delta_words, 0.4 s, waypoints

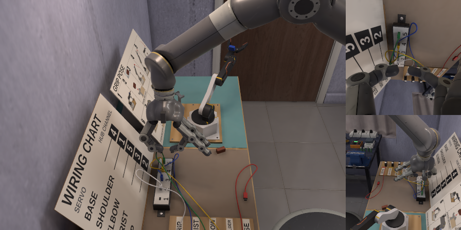R -57 756 680, -1 94 -35, 100 0 -4, 18, tips 0 -22 158, 30 125 157, 0 20 160, -30 125 157. Camera 888, -3 66 75, 100 5 0

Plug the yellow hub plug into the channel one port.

R left 17 down 2 away 1 tipnear 2 cw 2 tipright 2 open 1t500499500i500499500m500500500r500500499
